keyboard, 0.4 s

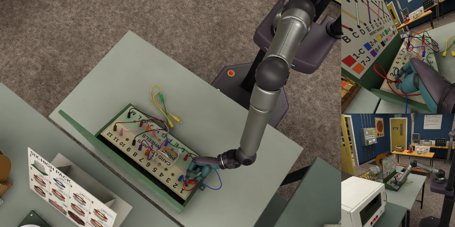R 66 1251 151, -55 45 -71, -79 0 61, 0, tips 4 36 123, 16 54 125, 7 45 63, -10 43 56, -22 42 50. Base. Camera 2192, -1 95 32, 100 1 0

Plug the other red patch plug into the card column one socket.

> d2 r8 w3 thumb -1 0 1
